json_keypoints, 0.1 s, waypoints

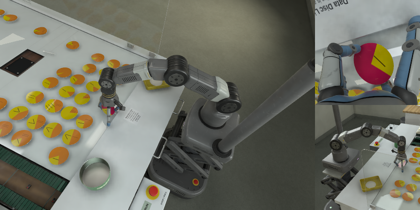R 501 180 10, 1 1 -100, 88 47 1, 31, tips 0 -26 120, 88 0 115, 0 19 119, -86 0 117. Camera 201 601 803, 10 -58 -81, -91 -39 17
{"arm": {"points": [499.5, 179.2, 129.9, 478.2, 167.8, 9.5, 523.6, 191.8, 10.2], "thumb": [0.0, -26.1, 120.3], "index": [88.0, 0.0, 115.2], "middle": [0.0, 18.7, 118.9], "ring": [-86.1, 0.0, 116.5]}}

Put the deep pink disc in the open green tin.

{"arm": {"points": [499.2, 178.8, 131.2, 482.3, 169.8, 10.8, 520.6, 190.0, 11.7], "thumb": [0.0, -21.2, 119.5], "index": [83.6, 0.0, 118.0], "middle": [0.0, 14.0, 118.1], "ring": [-83.4, 0.0, 118.1]}}
